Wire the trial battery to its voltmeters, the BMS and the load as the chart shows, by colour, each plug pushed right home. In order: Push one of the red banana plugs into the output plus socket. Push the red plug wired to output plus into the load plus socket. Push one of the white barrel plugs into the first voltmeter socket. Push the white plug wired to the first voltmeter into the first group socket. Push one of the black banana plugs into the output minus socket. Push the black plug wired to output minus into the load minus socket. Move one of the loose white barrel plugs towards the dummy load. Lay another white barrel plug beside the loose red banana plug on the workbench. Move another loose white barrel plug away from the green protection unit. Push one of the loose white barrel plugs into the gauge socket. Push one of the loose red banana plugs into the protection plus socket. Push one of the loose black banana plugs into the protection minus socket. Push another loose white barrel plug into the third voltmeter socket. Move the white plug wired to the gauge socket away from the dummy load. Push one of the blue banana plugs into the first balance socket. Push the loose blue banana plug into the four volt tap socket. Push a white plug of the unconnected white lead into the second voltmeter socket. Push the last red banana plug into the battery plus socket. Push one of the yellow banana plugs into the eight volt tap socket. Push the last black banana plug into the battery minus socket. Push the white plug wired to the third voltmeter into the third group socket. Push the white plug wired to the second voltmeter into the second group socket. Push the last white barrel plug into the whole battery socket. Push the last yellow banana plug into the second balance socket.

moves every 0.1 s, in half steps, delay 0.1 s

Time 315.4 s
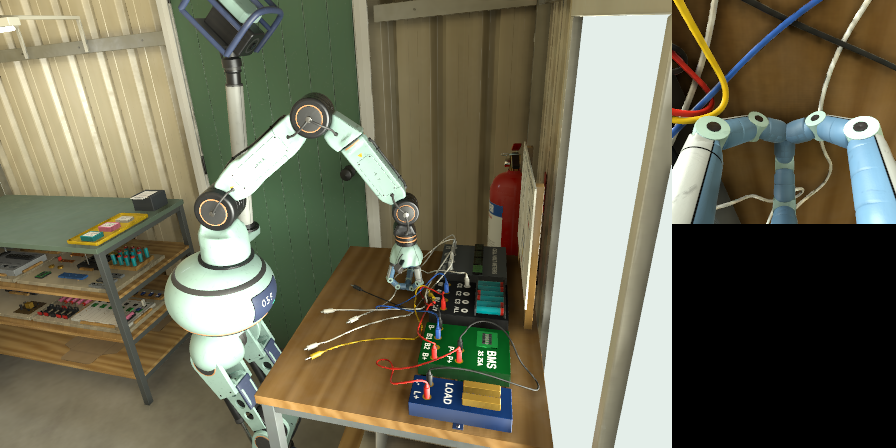C523 R536675533500600500438500578000t500496633i506506632m494504633e480546539

R494464493498500494500t500493499i504500498m498500496
R479440477498504492500t500486500i510504501m490505499
R461422459498510494500t500487501i511505502m490506500
R446422443499520496500i508504502
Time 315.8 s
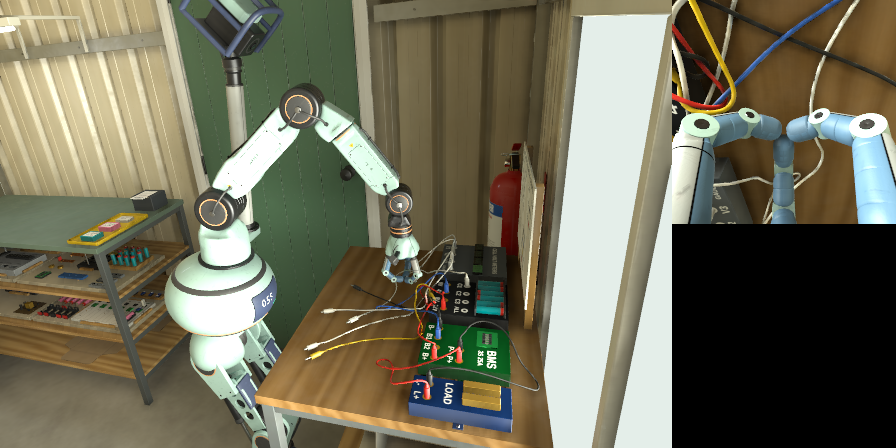C523 R531663528505600499441504580016t500484633i514508632m487507632e470536537

R439438435499530496500
R442456438499544498500
R451470448500558500500
R460480456502566501500
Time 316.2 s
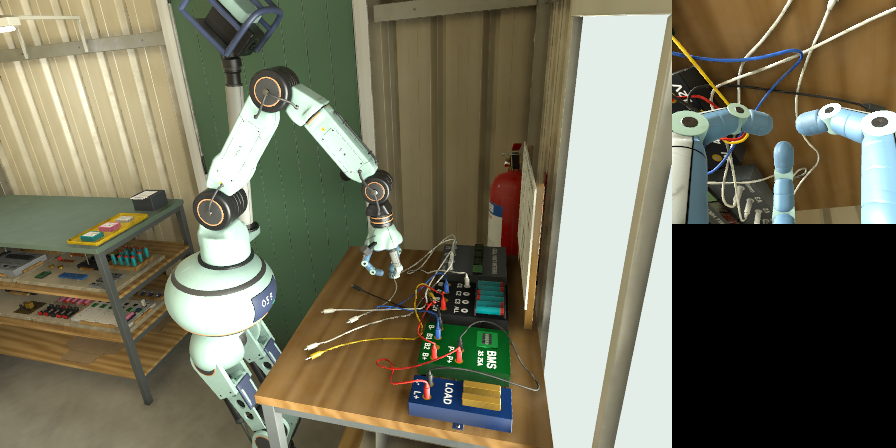C523 R519652514506600497470505595023t500481633i517510633m483510633e457527534

R462482457502568501500
R462484457502566499500
R463488461502564499500
R466488462502566499500
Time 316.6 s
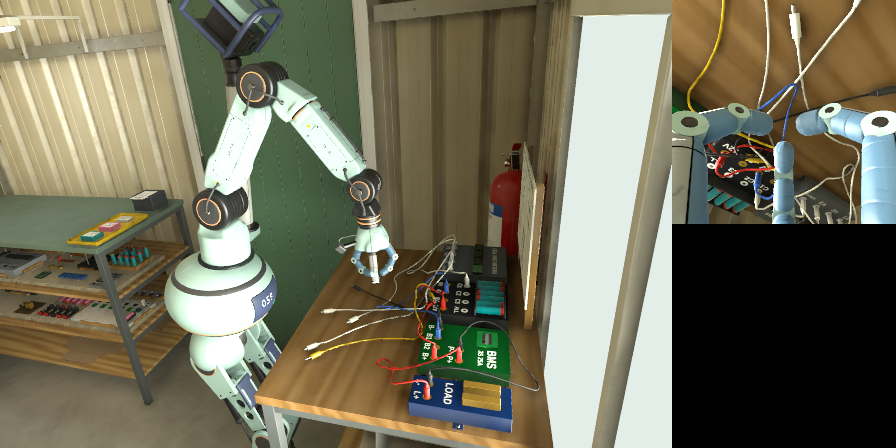C523 R511649505506600497521502598023t500481633i517510633m483510633e451524531

R466490464502566499500
R468490463502566499500
R468492463502566499500
R469494465502566499500
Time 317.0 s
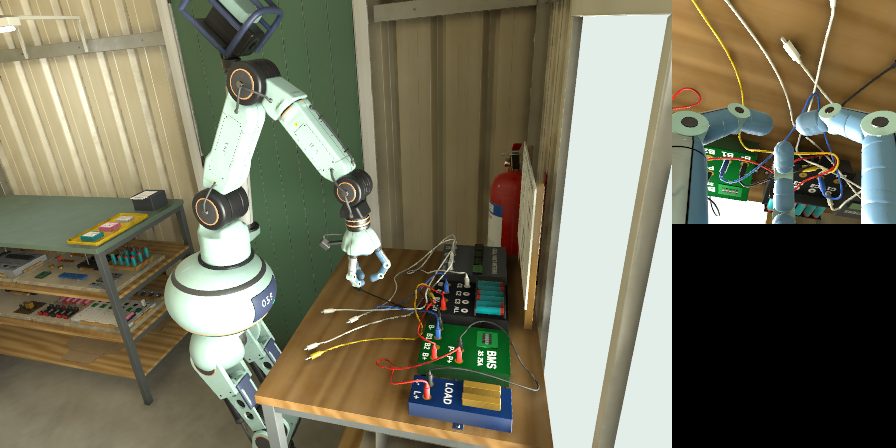C523 R504647498505600496561500580023t500481633i517510633m483510633e448523530

R469494465502566499500
R470494467500564500500
R470494467500566500500
R471496467501566498500
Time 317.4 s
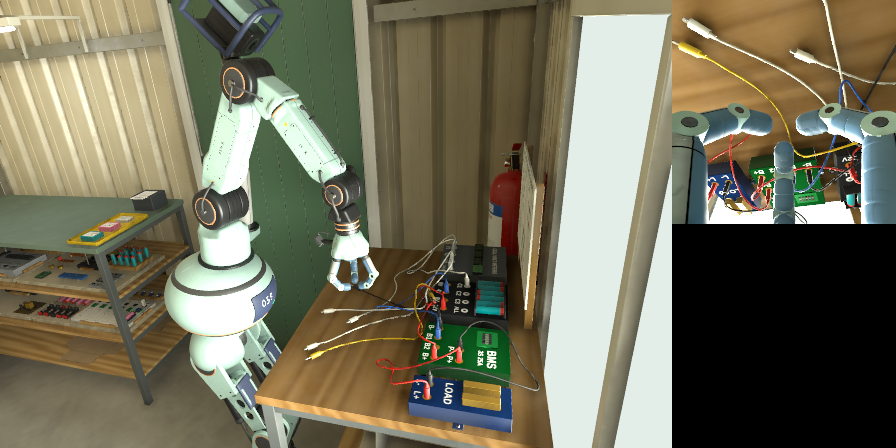C523 R497645489504600495594498534023t500481633i517510633m483510633e444521528

R471498467501566498500
R471498467502566499500
R472498469502564499500
R473498471501566498500
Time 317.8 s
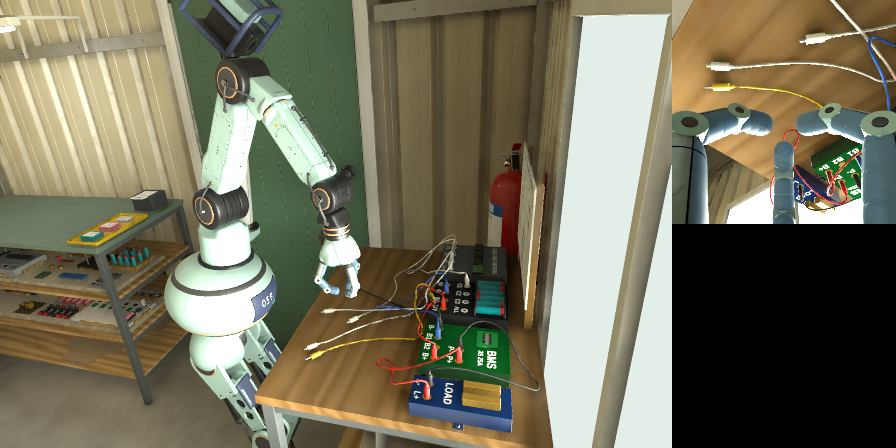C523 R490645482503600496599496484023t500481633i517510633m483510633e442521525

R473498471501566498500
R473498471502566499500
R473500471500566500500
R474500470499566498500
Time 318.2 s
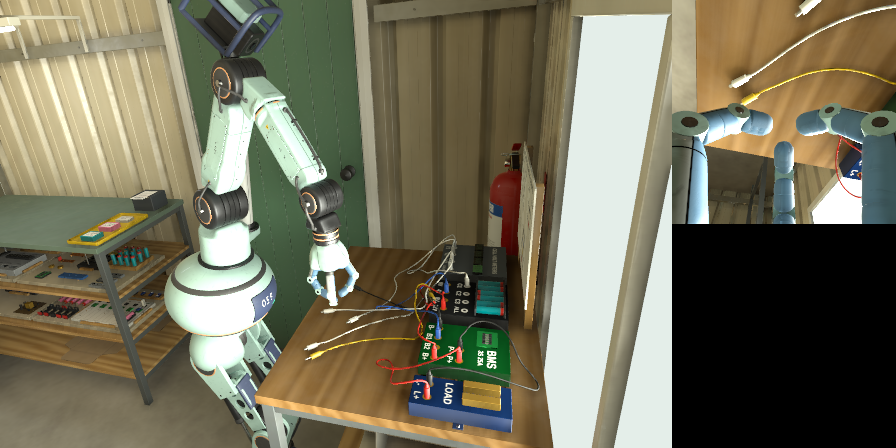C523 R484644475502600495578495438023t500481633i517510633m483510633e440521523

R475500472501564498500
R473502471501566498500
R475502472501566498500
R477502471502566499500
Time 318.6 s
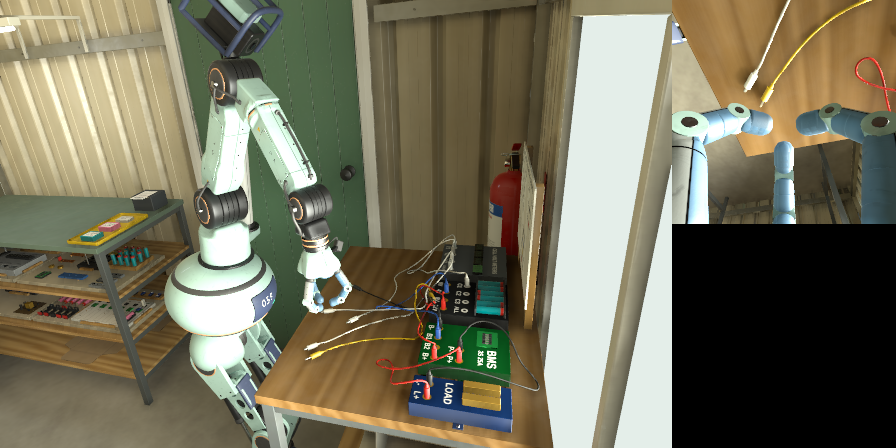C523 R478645469502600496538495408023t500481633i517510633m483510633e438521521

R475502472500566500500
R476502474499566498500
R476504476501566498500
R476504474502566499500
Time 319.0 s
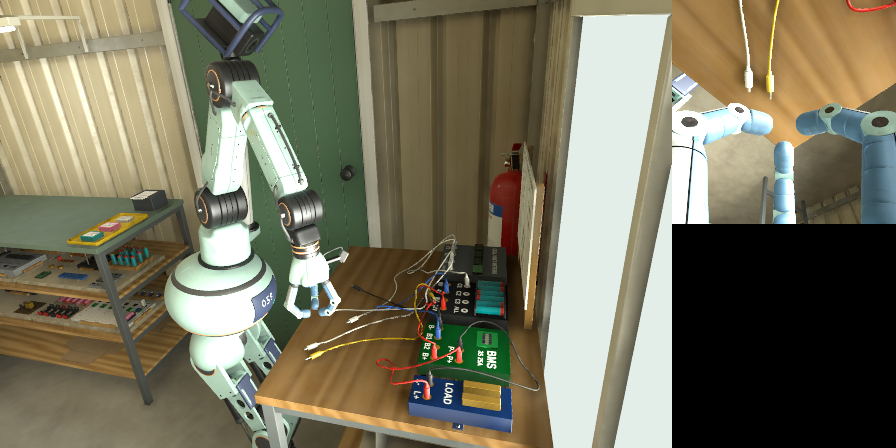C523 R473645463502600496488496401023t500481633i517510633m483510633e437522517

R478506475502564499500
R478506475502566499500
R481506477500566500500
R481508477500566500500
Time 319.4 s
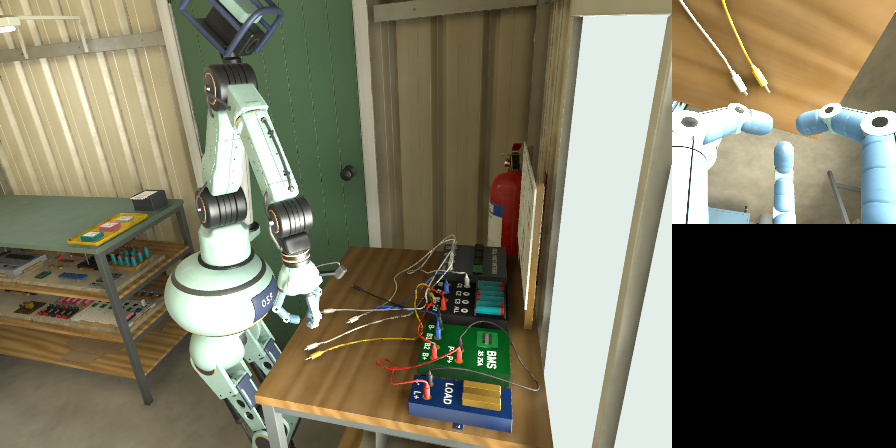C523 R468647457501600497441498419023t500481633i517510633m483510633e437523514

R481510478501566498500
R482510480501566498500
R484512482502564499500
R488514487502560501500
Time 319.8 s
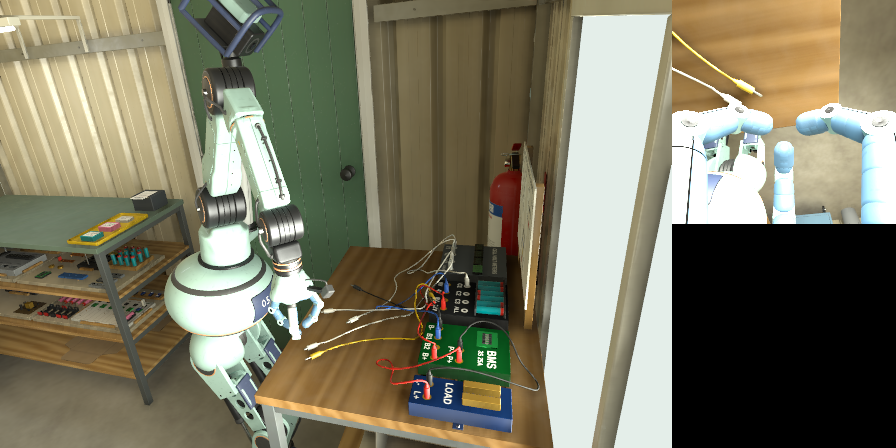C523 R464649453501600498412500452023t500481633i517510633m483510633e436524511

R491514492502550501500
R496510495502534501500
R499508496502522499500
R499504498500510500500
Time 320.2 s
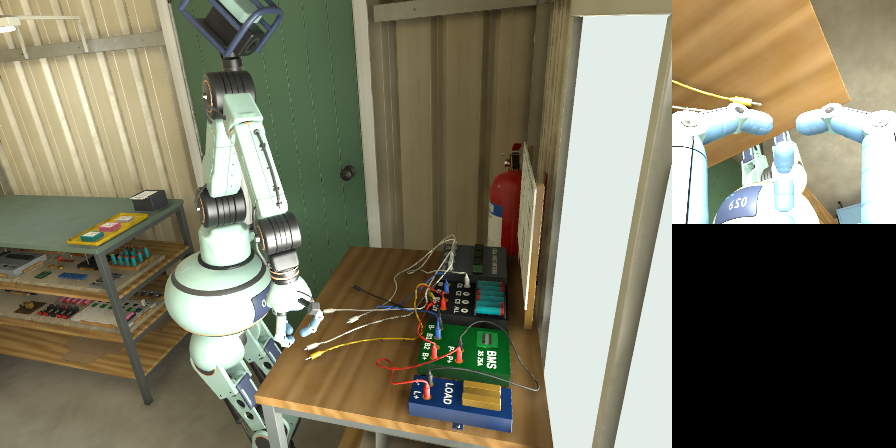C523 R463652451500600500401500485023t500481633i517510633m483510633e437527507

hold
hold
R504498505500490500500
R508494514498478501500
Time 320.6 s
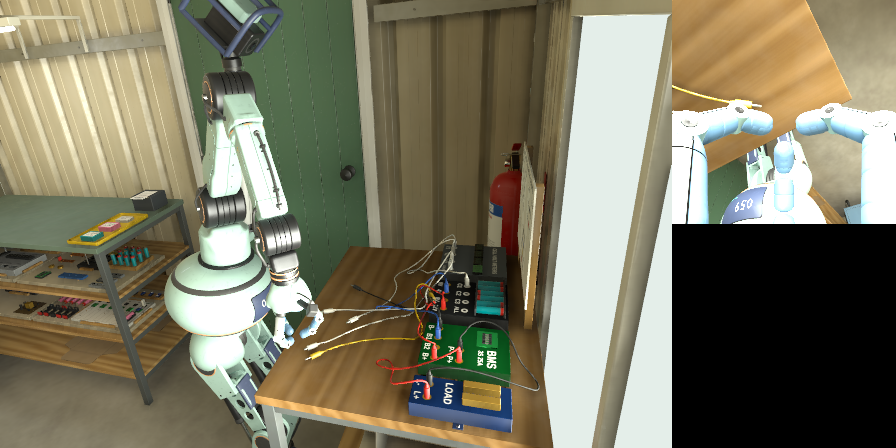C523 R463652452500600500401500485023t500481633i517510633m483510633e437527507

R520490534498458499500
R532486551498442499500
R537486560498434499500
R539490561500432500500
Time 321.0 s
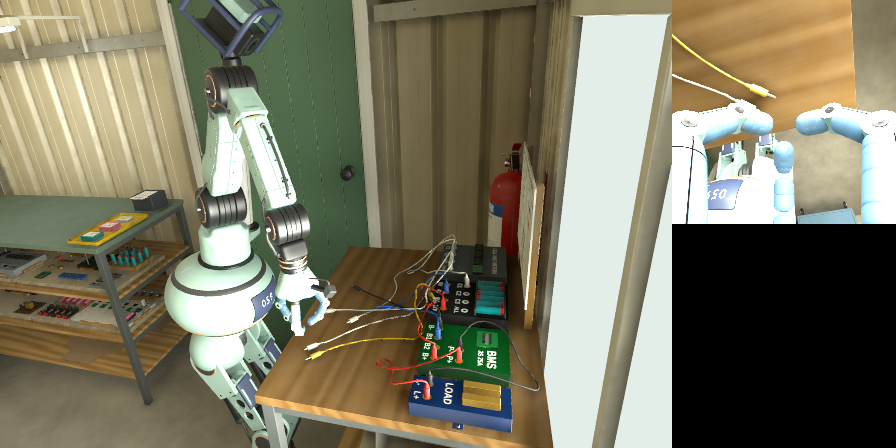C523 R469649462501600498416500446023t500481633i517510633m483510633e437523515

R535498556502436499500
R528508544502448501500
R517514528502462501500
R508516512502478501500
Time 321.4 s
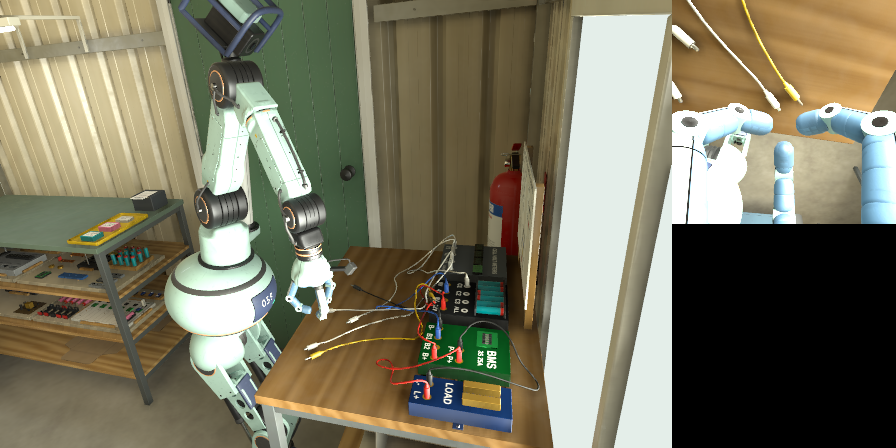C523 R475650472500600499444499417023t500481633i517510633m483510633e440522519

R503510503502490501500
hold
R500500500
hold
R500504500
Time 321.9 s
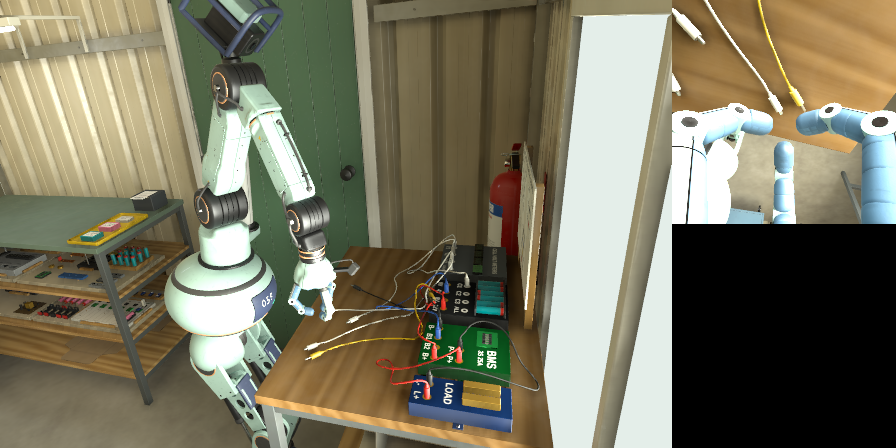C523 R476651472500600500448500414023t500481633i517510633m483510633e441523518

R500518500
R501536498
R501558498
R501574498
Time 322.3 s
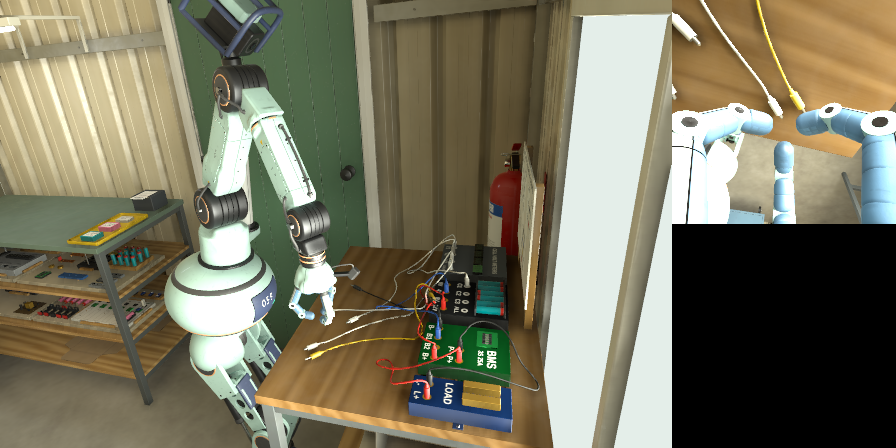C523 R476655472500600500448500415023t500481633i517510633m483510633e443525516

R499578498499502498500
R499570498
R500558500
R500542500
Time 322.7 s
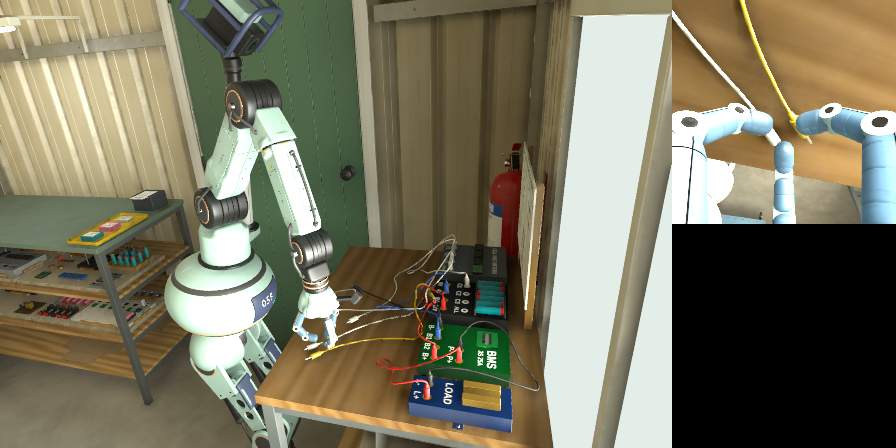C523 R476673472500600500447500415023t500481633i517510633m483510633e451535505

R500528500
R500518500
hold
hold
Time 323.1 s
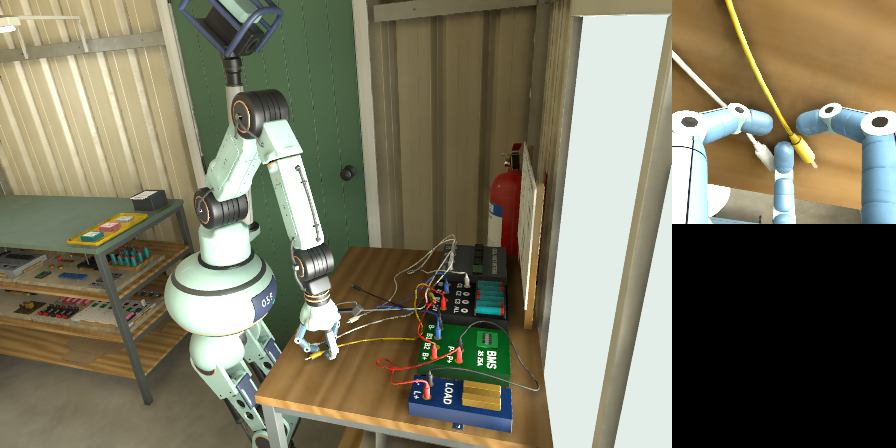C523 R476679472500600500447500415023t500481633i517510633m483510633e453538503

Rt500499500
hold
Rt500505500i496498500m504498500
hold
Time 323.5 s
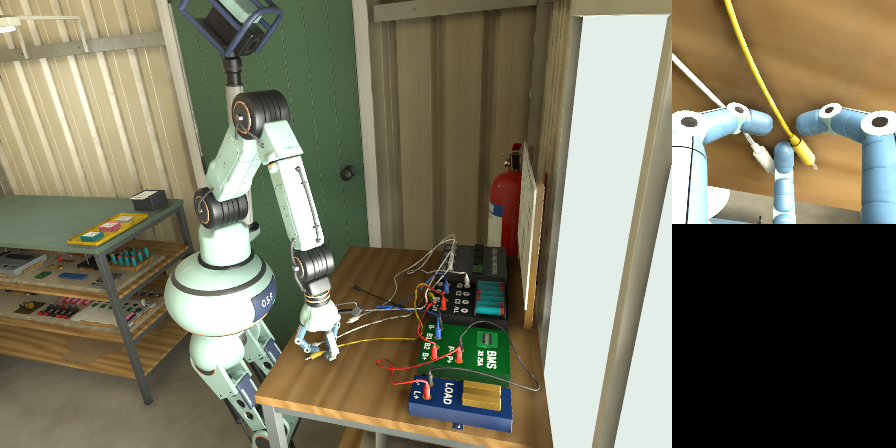C523 R476679472501600500447500415023t500480633i517510632m483510632e453538503

Ri496497500m504498500
Rt500504500i496497500m504497500
Rt500504500i496497500m504497500
Rt500504500i496498500m504498500
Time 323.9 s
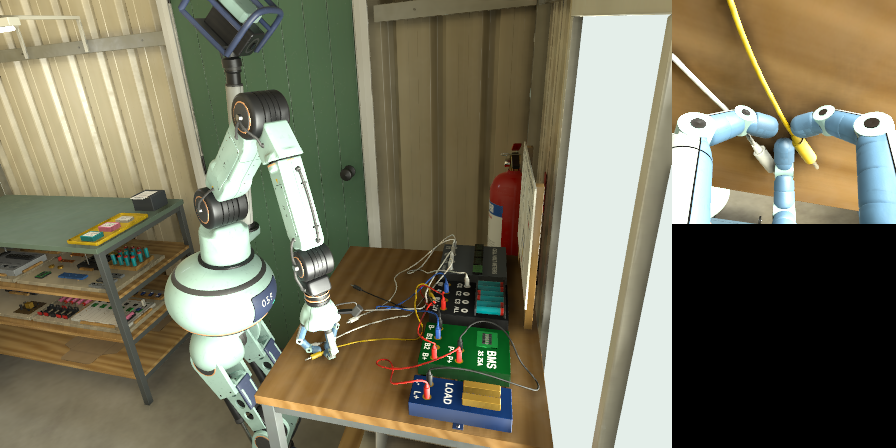C523 R476679472501600500447500415011t500487633i512507633m488507633e453538503

Rt500504500i496498500m504498500
Rt500505500i495497500m505498500
Rt500505500i500500499m505498500
Rt500506499i500500499m505497499
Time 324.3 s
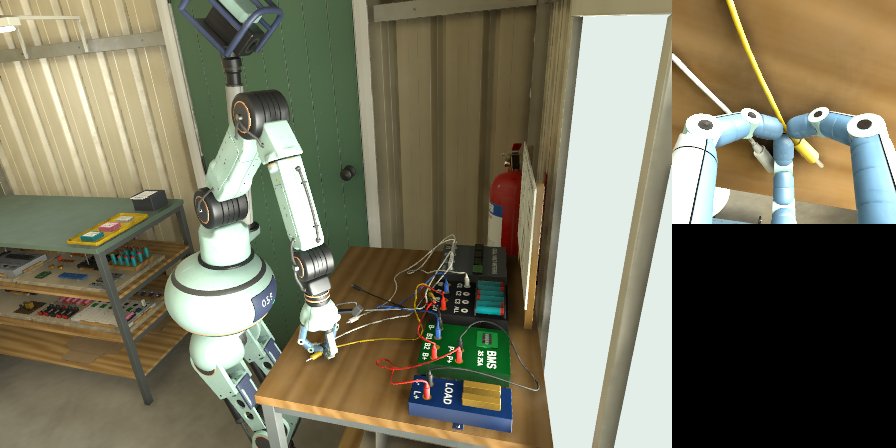C523 R476679471501600500447500415004t500491633i510506633m491505633e453538503

Rt500506499m506497499
Rt500506499m506497499
R500504500t500506499
Rm507496498
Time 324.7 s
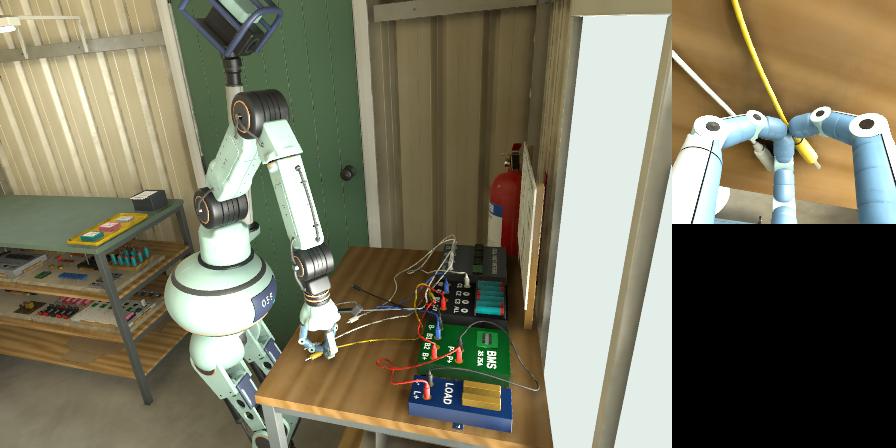C523 R476679472501600500447500415002t500494635i511507634m493504635e453538503

Rt500506495i494496496m508495494
Rt500510492i489493492m513492489
Rt500513489i485491488m516490485
R500498500
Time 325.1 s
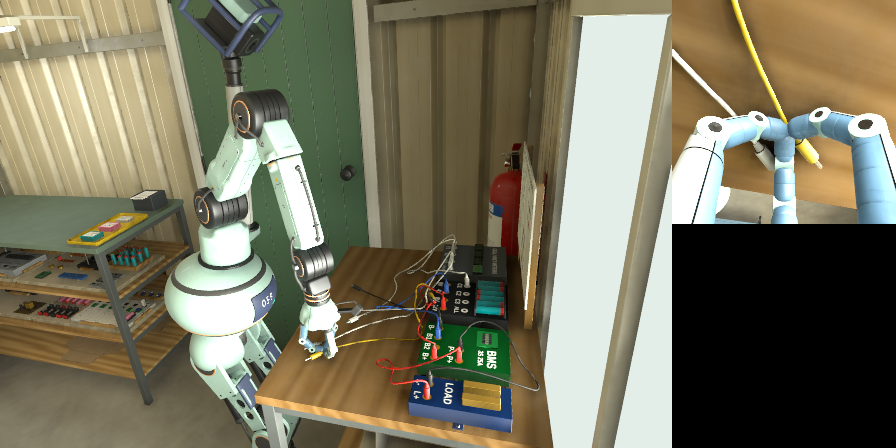C523 R476679472500600500447500415000t500496634i510506633m494504634e453538503

R500492500
R500478500t500511492i488493491m514491488
R500466500t500508495i492495495m510493492
R500454500t500507495i494496496m509494493
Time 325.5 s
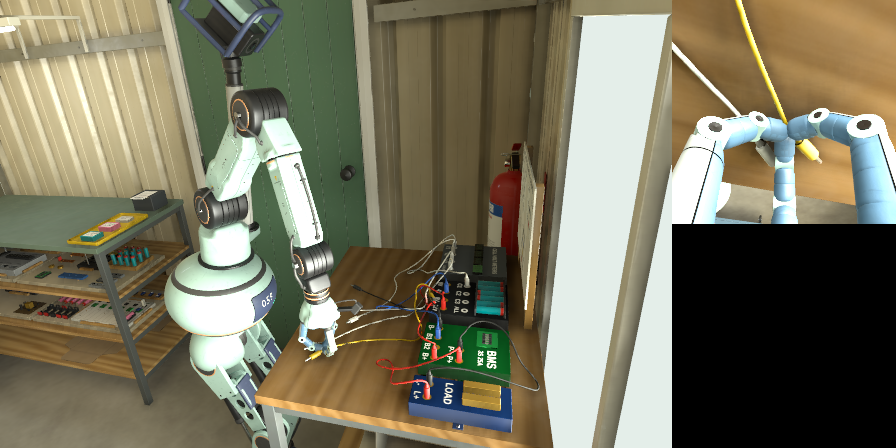C523 R476675472501600500447500415000t500496634i509506632m494504634e451535505

R500444500
R500440500
R500442500i493495495m510494492
R500452500
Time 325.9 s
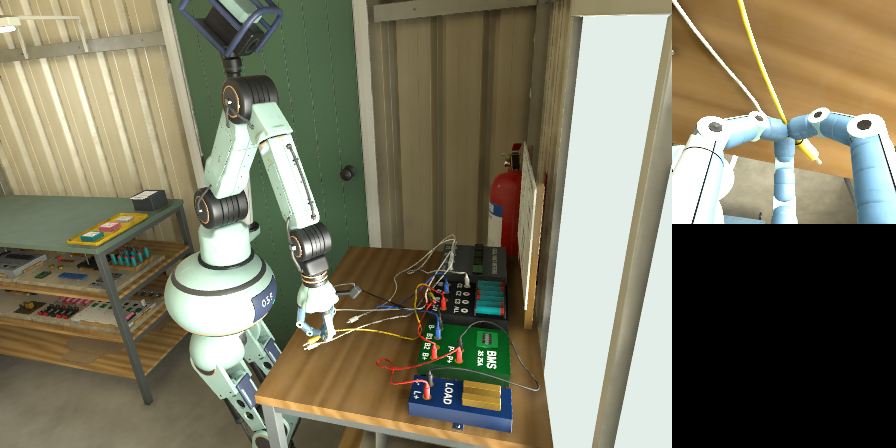C523 R476663472501600500447500415000t500496634i509506633m494504635e445528512

R500466500m509494493
R500482500
hold
hold
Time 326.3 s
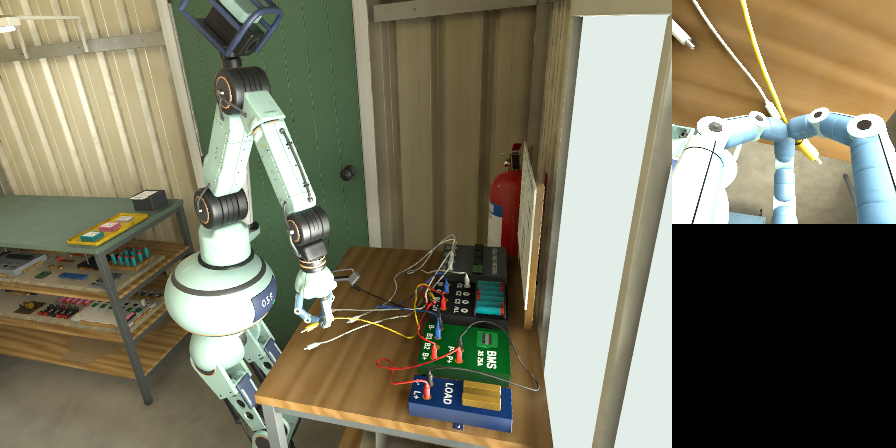C523 R476657472501600500447500415000t500496634i509506633m494504635e443525515

hold
R503474503497498497500
R509440508491496492500
R513400517483494484500
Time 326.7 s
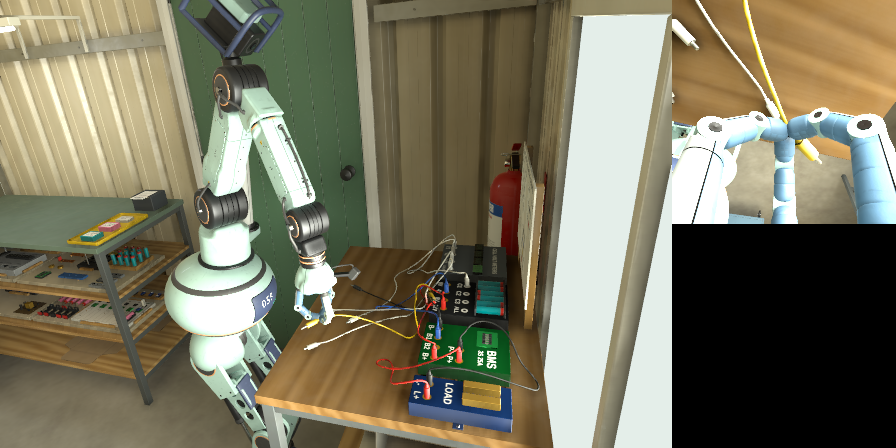C523 R477653472502600498448500415000t500496634i509506633m494504635e442524516

R519368523477490478500
R524356531475480478500m510494492
R529354535474468483500t500509494i491494494m511493491
R534362538473454487500t500510493i490494493m513492490
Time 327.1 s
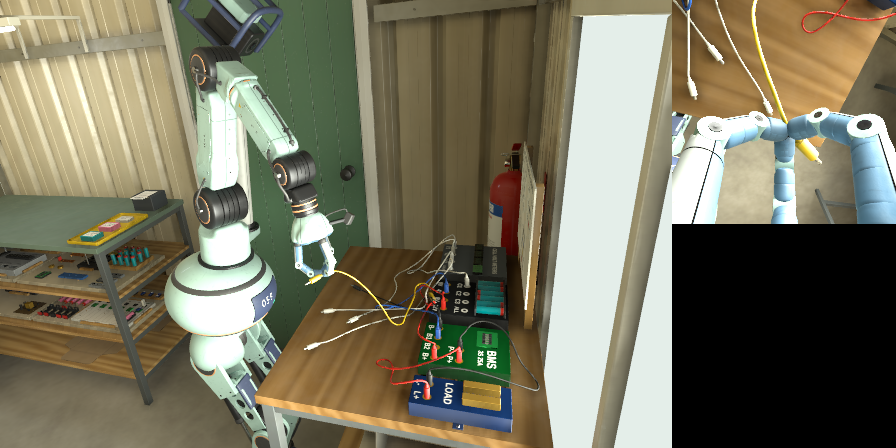C523 R482623477519596482458491410000t500496634i509506633m494504635e424513538

R540366543474444491500t500510492i489493491m514491488
R543376546474438497500t500511491i488492490m515491487
R543388548475438501500t500512490i487491489m516490485
R546398551476436503500
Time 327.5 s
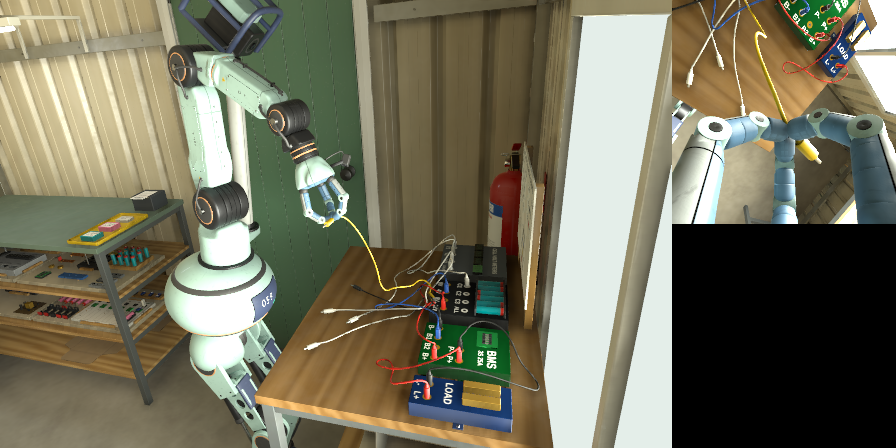C523 R492591489535590473504470405000t500496634i509506633m494504635e403511556

R549406552476436503500
R552408558476436505500
R553412559476436505500
R553418559478438504500
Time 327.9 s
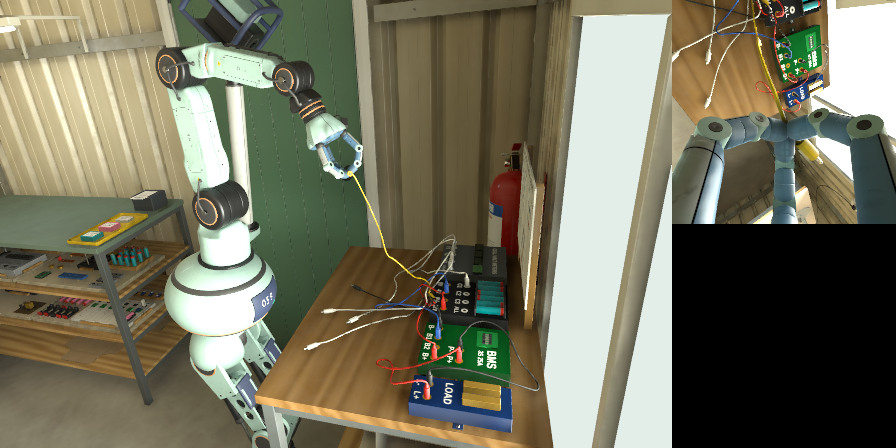C523 R501573500543587475542456421000t500496634i509506633m494504634e398511557

R550426556478442504500
R548434550480448504500
R543442546482454503500
R540446544484458501500
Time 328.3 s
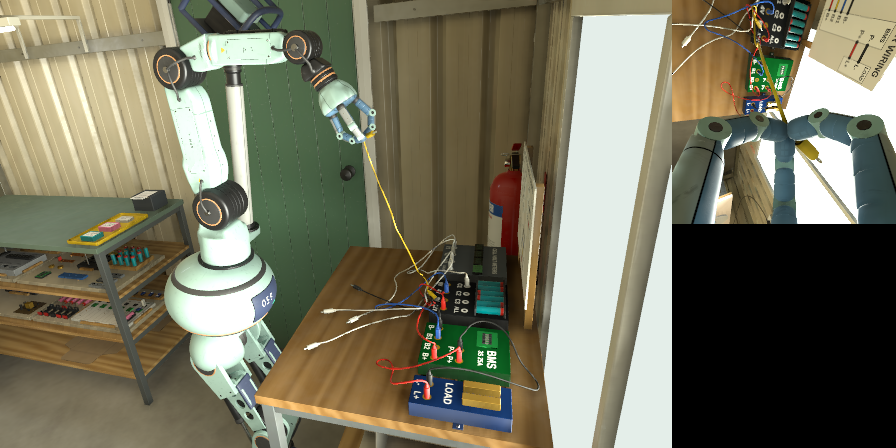C523 R512557512550584480571447453000t500496634i509506633m494504634e398511553

R537450541484460501500t500511492i489492491m514491488
R534452538484462501500t500512491i487492490m516490486
R534450538484462501500t500511492i489492491m514491488
R534450538481464499500t500508494i492494494m510493491
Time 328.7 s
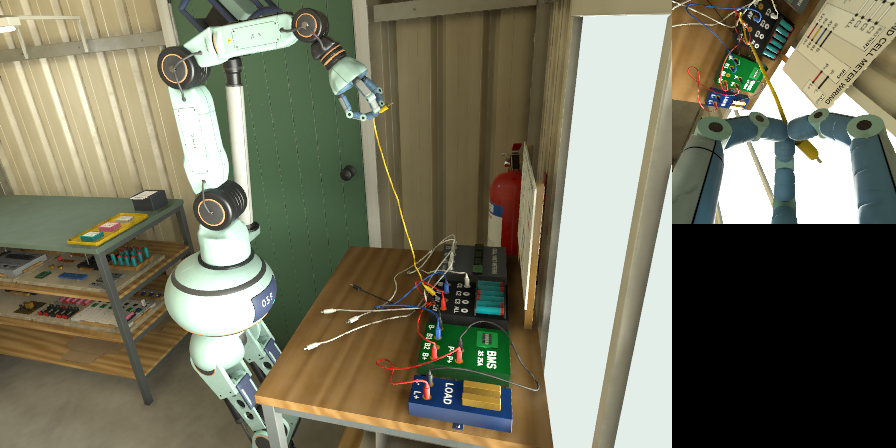C523 R520545521554583484581444484000t500496634i509507633m494504635e402511550

R534448538481464499500t500507495i493495495m510494492
R534446536481462499500m509494493
R532444532479462498500m510494492
R529444527476464497500
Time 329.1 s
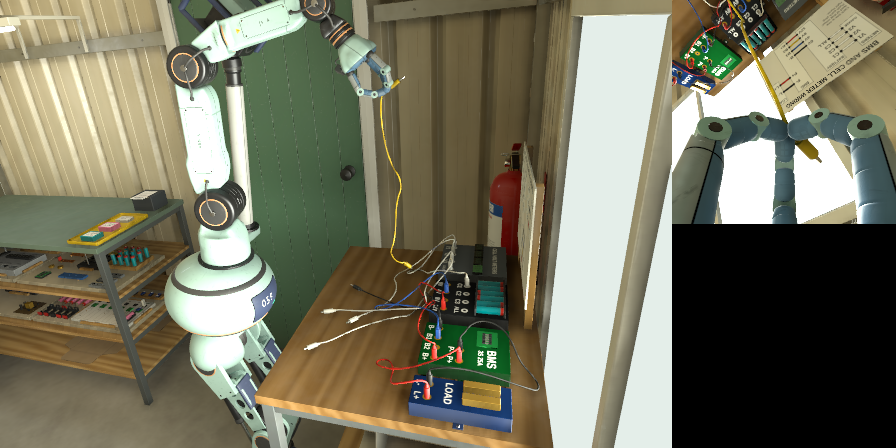C523 R528532530559580487581444520000t500496634i509507633m494504635e410511547

R525442522474464497500
R515448510477470499500t500509494i491494494m511493491
R506458498480476497500t500508494i493494495m510494492
R500472494487486498500t500507495m509494493
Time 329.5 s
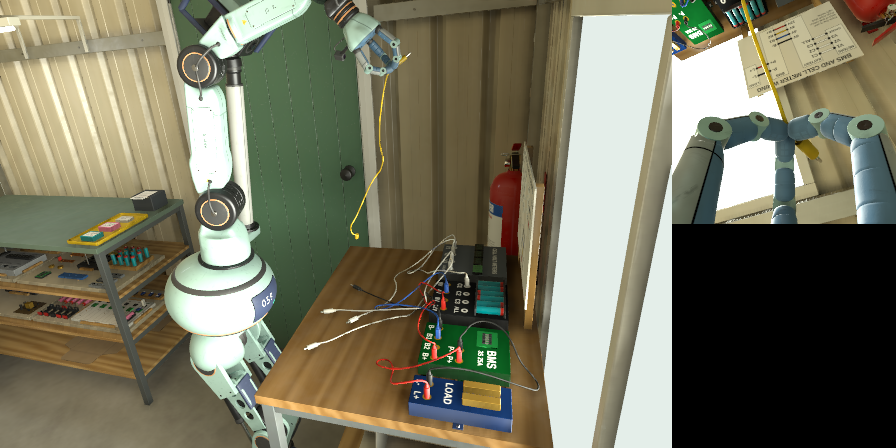C523 R532521533562577487572449547000t500496634i509507633m494504635e415511547

R498482492491494498500i494495495
hold
R499498498
hold
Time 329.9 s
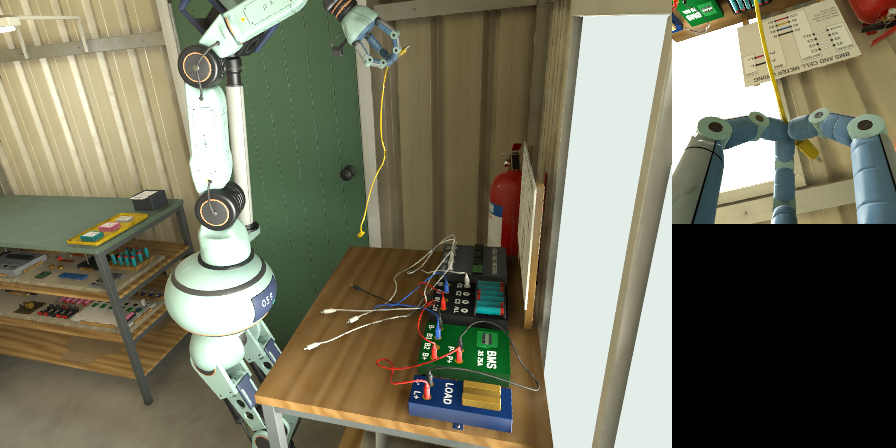C523 R531518532563576486570451551000t500496634i509507633m494504635e415511547

hold
hold
hold
hold
